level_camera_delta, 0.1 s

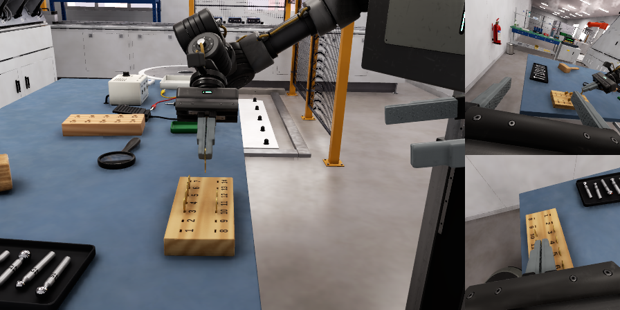R -42 248 702, 0 66 -75, -100 -1 -1, 1. L 178 122 412, -98 17 14, 13 -4 99, 110. Camera 361, 1 34 94, 100 -2 0

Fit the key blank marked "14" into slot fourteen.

R515511544500499499499 L500500500500500500500
